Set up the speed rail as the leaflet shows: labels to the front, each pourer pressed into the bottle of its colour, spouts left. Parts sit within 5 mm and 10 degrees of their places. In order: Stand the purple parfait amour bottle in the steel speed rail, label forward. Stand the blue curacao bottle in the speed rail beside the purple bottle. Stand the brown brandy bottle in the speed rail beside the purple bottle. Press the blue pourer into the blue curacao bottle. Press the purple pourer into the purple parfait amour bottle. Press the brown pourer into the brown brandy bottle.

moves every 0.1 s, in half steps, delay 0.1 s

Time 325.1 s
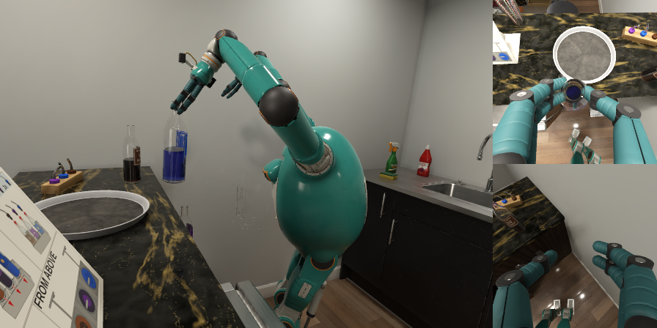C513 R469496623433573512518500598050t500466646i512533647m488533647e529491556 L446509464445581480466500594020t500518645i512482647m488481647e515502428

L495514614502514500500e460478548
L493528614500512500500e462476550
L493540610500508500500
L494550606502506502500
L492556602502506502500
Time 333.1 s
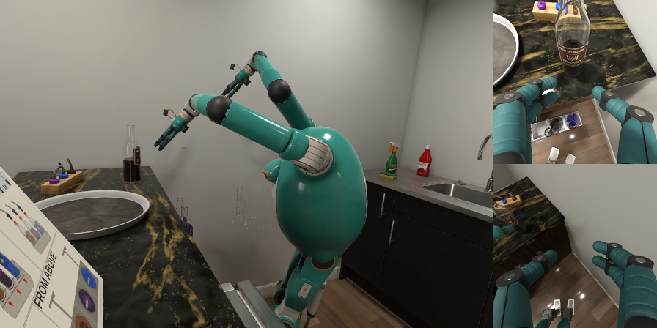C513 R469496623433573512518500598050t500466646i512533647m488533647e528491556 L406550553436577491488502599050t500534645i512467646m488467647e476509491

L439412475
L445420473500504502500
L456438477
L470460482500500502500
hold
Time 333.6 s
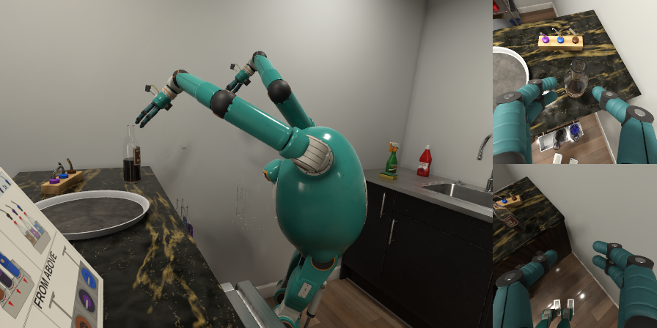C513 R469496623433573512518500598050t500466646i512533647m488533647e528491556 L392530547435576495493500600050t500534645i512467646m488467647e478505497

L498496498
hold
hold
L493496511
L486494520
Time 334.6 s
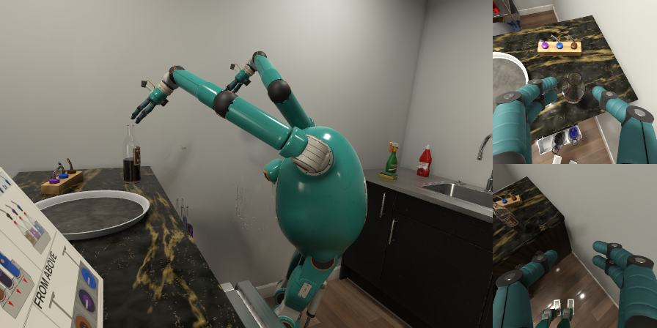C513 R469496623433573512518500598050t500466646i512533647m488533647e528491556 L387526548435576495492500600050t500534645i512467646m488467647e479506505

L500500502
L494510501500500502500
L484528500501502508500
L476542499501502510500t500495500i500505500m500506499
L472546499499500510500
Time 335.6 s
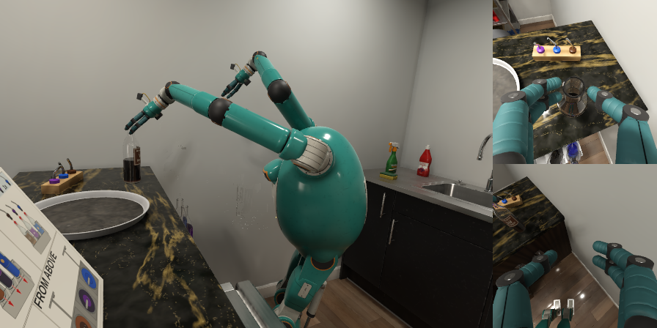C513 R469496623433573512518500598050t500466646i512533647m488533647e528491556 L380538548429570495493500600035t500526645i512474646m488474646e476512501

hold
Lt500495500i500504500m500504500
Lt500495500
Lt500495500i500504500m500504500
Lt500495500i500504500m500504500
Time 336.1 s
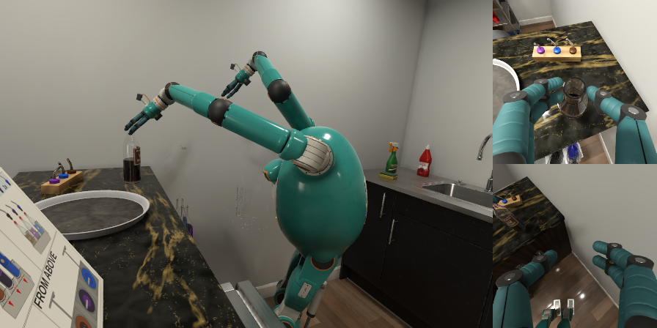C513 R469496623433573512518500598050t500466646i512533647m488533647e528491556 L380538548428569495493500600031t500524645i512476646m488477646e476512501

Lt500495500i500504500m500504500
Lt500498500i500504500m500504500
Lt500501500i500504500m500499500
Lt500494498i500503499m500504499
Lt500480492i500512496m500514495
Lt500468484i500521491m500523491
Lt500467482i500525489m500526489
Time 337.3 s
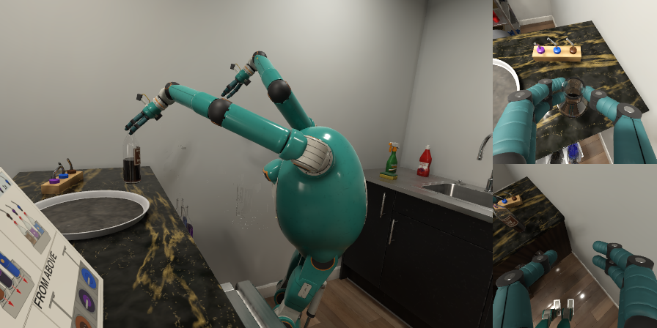C513 R469496623433573512518500598050t500466646i512533647m488533647e528491556 L380538548428570495493500600021t500518644i512481646m488480646e476512501

L513444495
L540422489502496502500
L571418482502492502500
L589426476500492500500
L596436473500492498500
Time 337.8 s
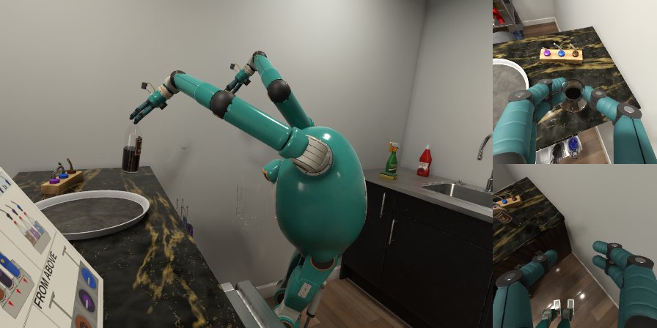C513 R469495623433573512518500598050t500466646i512533647m488533647e529491556 L387525545428569493490499600021t500518644i512481646m488480646e479504496

L598450471500490498500e533450441
L602462470500490500500
L607486466500490500500
L605512464500490498500
L597538463500490498500
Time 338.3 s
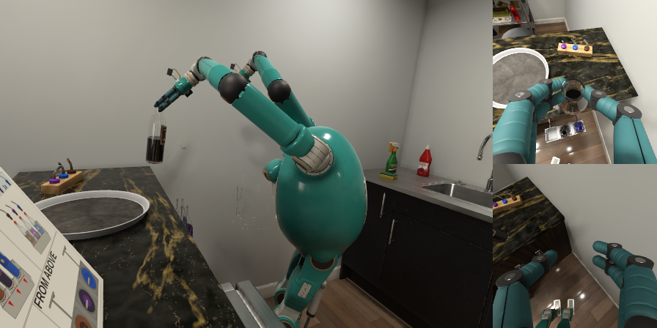C513 R469496623433573512518500598050t500466646i512533647m488533647e529491556 L415513537428569487482499598021t500518644i512481646m488480646e487492479

L591558464498492498500
L582572467498494498500
L574580468500494498500e507512457
L560592471500494498500e500518468
L547598473500494496500e493524477
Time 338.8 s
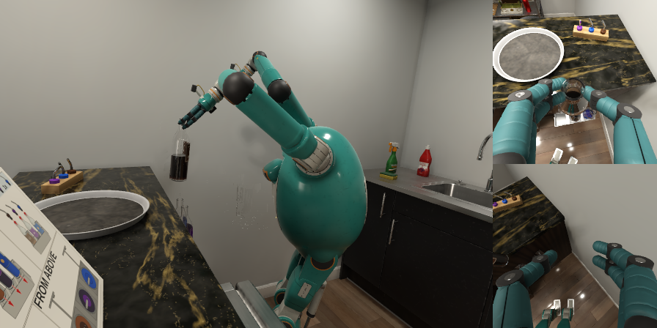C513 R469496623433573512518500598050t500466646i512533647m488533647e529491556 L438529528430569483476499597021t500518644i512481646m488480646e490493464

L535602478e486530482
L522596480500496496500e485528488
L514592484
L508582487500498498500
L507580489500498496500
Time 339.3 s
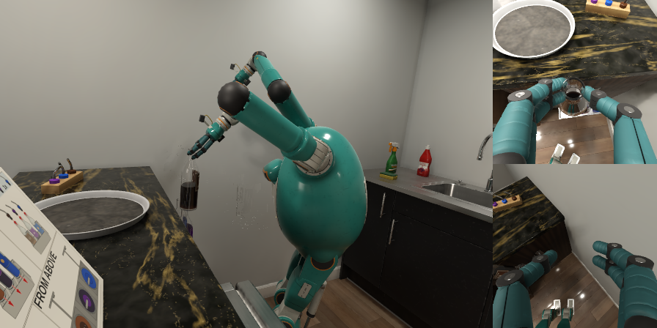C513 R469496623433573512518500598050t500466646i512533647m488533647e528491556 L447556521432571480472500596021t500518644i512481646m488480646e487501459

L507580489
L508580487
L508580487502498498500e482538500
L508580487502498496500t500470484i500525488m500527488e484538502
L508580487e483540504
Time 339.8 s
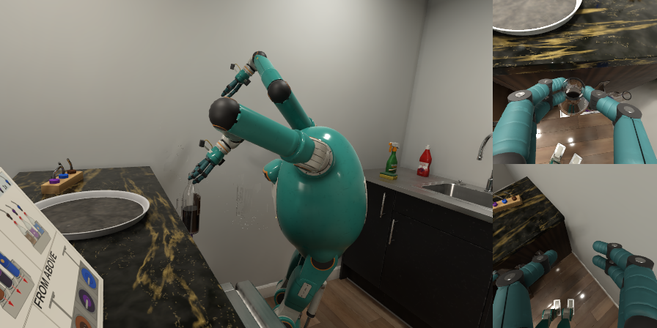C513 R469496623433573512518500598050t500466646i512533647m488533647e528491556 L449579518434572480470499596021t500518644i512481646m488480646e481512459

L505572489500500498500
L505558491
L505530495
hold
hold
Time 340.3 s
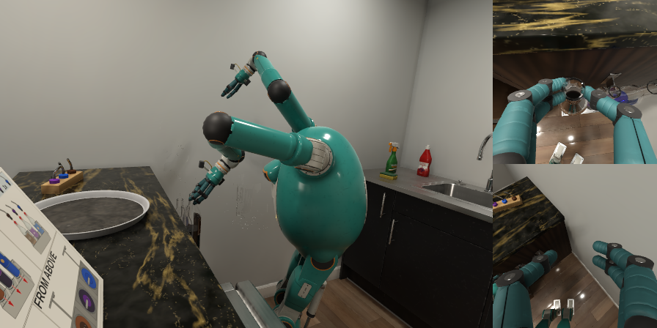C513 R469496623433573512518500598050t500466646i512533647m488533647e528491556 L450597515435574480470500595021t500518644i512481646m488480646e477522459

hold
L498500502501496494500
L494502501501492490500
L492502501501492488500
L494500501501492490500
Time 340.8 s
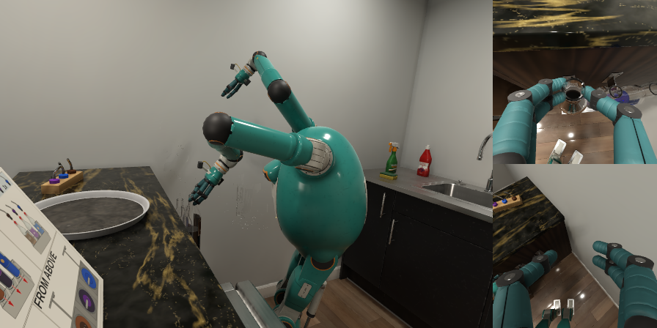C513 R469496623433573512518500598050t500466646i512533647m488533647e528491556 L450597515439576478467500595021t500518644i512481646m488480646e477522460

hold
L500498500500498498500
L502504500
L502510500
L500514500
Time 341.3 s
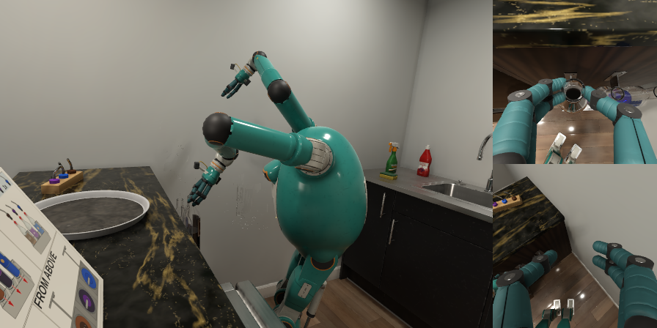C513 R469496623433573512518500598050t500466646i512533647m488533647e528491556 L449598515444579477464502593020t500518644i512481646m488480646e477522460

L500512500
L502506500
hold
hold
L502520500
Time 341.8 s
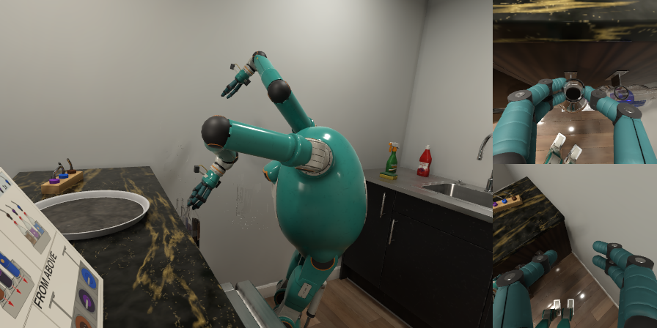C513 R469496623433573512518500598050t500466646i512533647m488533647e528491556 L449602515444579477464502593020t500518644i512482646m488480646e476524460

L500542500500502500500
L500550500498502500500e490528513
L500544500e490524515
L502534502e493520509
L502526500e495518505
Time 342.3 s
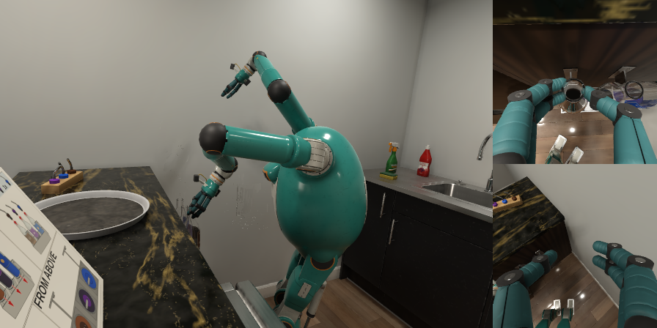C513 R469495623433573512518500598050t500466646i512533647m488533647e529491556 L448612515443579476464502593020t500518644i512482646m488480646e474530463

L500518500t500470485m500527487e498512504
L502518500e498512504
Le498506502
L502500500
hold
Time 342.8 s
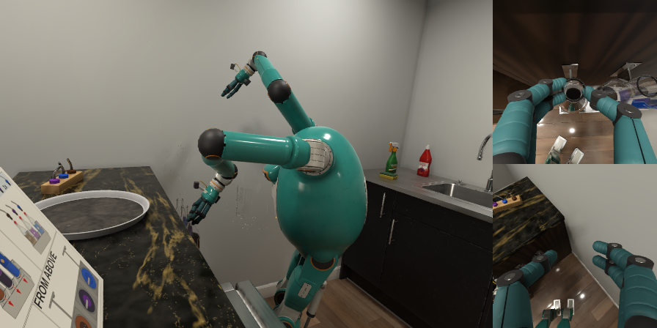C513 R469496623433573512518500598050t500466646i512533647m488533647e529491556 L449617515443579477465502593020t500518645i512482645m488481646e473534464

hold
L498504500t500476489i500519492m500521491
Lt500492497i500507498m500507498
Lt500501500i500499500m500499500
Lt500502500i500498500m500498500
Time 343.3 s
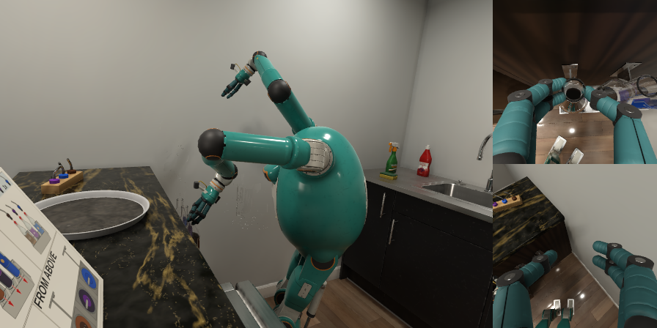C513 R469496623433573512518500598050t500466646i512533647m488533647e528491556 L449617515443579477465502593021t500519645i512481645m488480646e473534464

Lt500503500i500497500m500497500
Lt500504500i500497500m500496500
L500500500t500507500i500494500m500495500
Lm500495500
Li500497500m500497500
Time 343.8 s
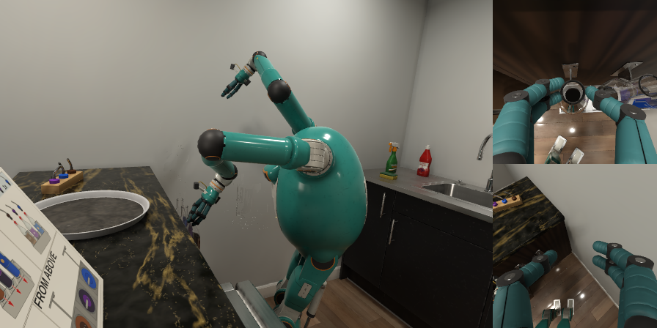C513 R469496623433573512518500598050t500466646i512533647m488533647e528491556 L449618515443579476464502593032t500524645i512477646m488475646e473535464

Li500499501m500499501
L502496500t500505501i500494501m500496501
L515478506t500506500m500495500
L529456511t500504500m500496499
L535440508502496500500t500506500i500494500m500494500
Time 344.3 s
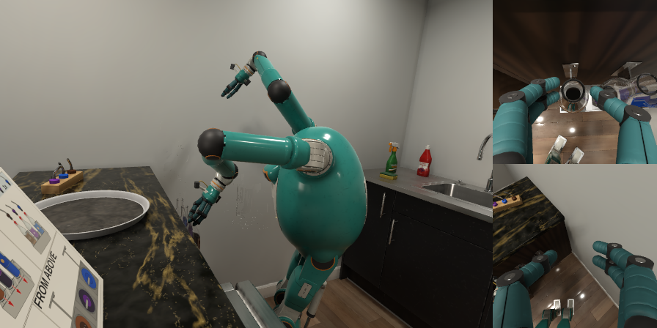C513 R469496623433573512518500598050t500466646i512533647m488533647e528491556 L450616515443579477465502593045t500531645i512470647m488470647e473534464

L533434496504488498500
L516432464506474497500m500497500e524452465
L496432431511460495500e540450434
L485432418515452494500
L484438414515450492500
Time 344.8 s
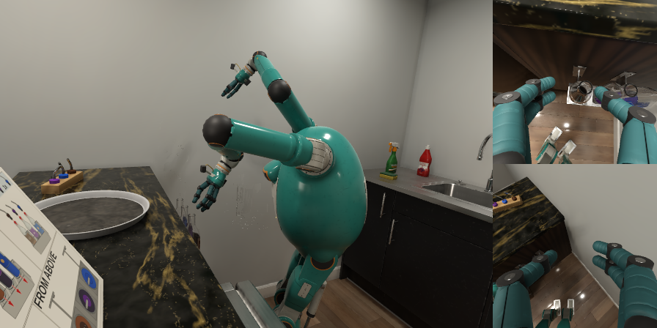C513 R469495623433573512518500598050t500466646i512533647m488533647e529491556 L456600511448581472452499588055t500537645i512465647m488464647e479522456

L482436413513450493500
L482436413513452493500
L482436413515452496500
L482438413515452496500
L480440411515452494500
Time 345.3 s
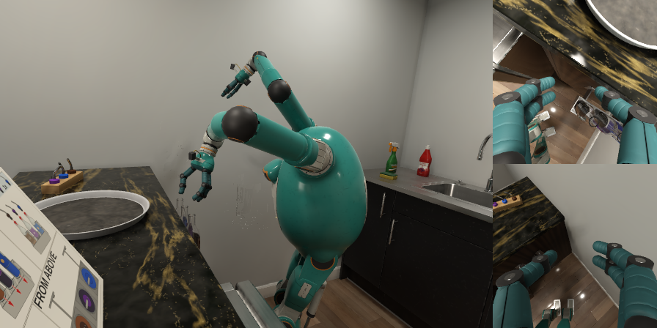C513 R469496623433573512518500598050t500466646i512533647m488533647e529491556 L451581485470588464415492552056t500537645i512464647m488464646e495516436

L477442407515452494500e549488463
L477446405517452496500
L475448402519452496500
L474454398519454496500
L472458396518454498500
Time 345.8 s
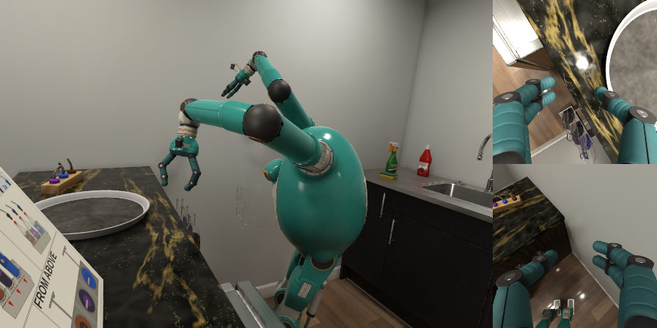C513 R469496623433573512518500598050t500466646i512533647m488533647e529491556 L446565459490595470401492507056t500537645i512464647m488464646e507514426

L472462394520456498500
L470464392522458501500
L469470390522458503500
L470476394522460503500
L474482410518468502500
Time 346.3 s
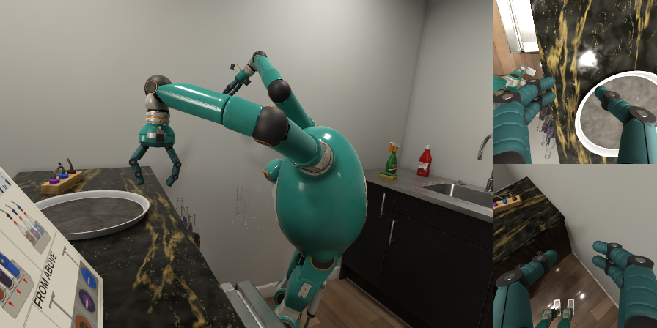C513 R469496623433573512518500598050t500466646i512533647m488533647e529491556 L439555431500599489406496465056t500537645i512464647m488464646e510515424

L479486435512476501500e476496519
L488492464506486501500e486494515
hold
hold
hold
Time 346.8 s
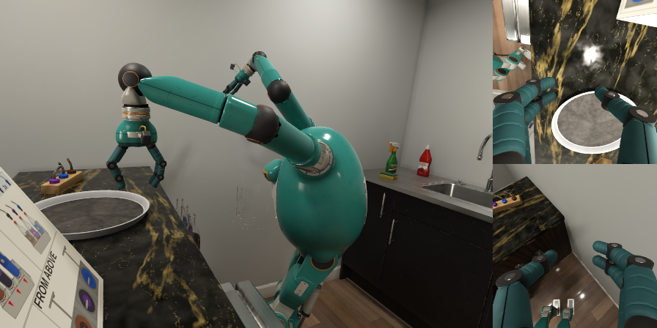C513 R469496623433573512518500598050t500466646i512533647m488533647e528491556 L434552416501600501415501447056t500537645i512464647m488464646e505515427

B500500499
L498502500 B503503493
B509507482
B515513468
B521517455
